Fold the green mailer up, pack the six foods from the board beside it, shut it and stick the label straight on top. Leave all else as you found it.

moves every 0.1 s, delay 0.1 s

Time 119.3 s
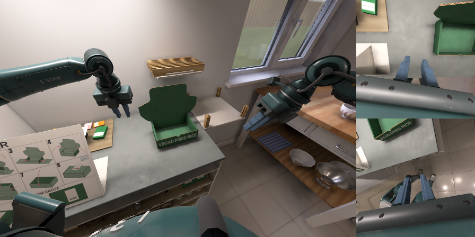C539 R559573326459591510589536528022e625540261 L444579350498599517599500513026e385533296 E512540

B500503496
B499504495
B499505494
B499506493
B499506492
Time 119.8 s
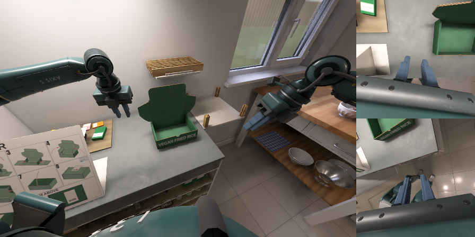C539 R559573326459591510589537528022e624540261 L444579350498599517599500513026e385533296 E512540

B499507491
B499508490
B499508489
B499509488
B499509488
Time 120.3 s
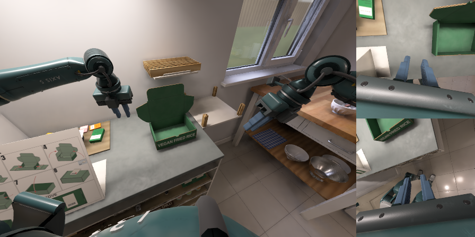C539 R559573326459591510589537528022e625540261 L444579350498599517599500513026e385533296 E512540

B499510487
B499510487
B499510486
B499511486
B499511486
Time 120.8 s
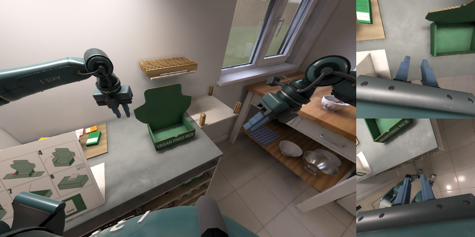C539 R559573326459591510589537528022e625540261 L444579350498599517599500513026e385533296 E512540

B499511486
B499511485
B498511485
B498510486
B499510487
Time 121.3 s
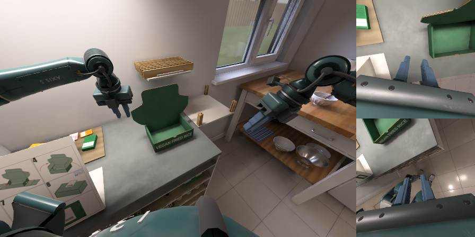C539 R559573326459591510589537528022e624540261 L444579350498599517599500513026e384533296 E512540

B499510487
B499509488
B499508488
B499508489
B499508490
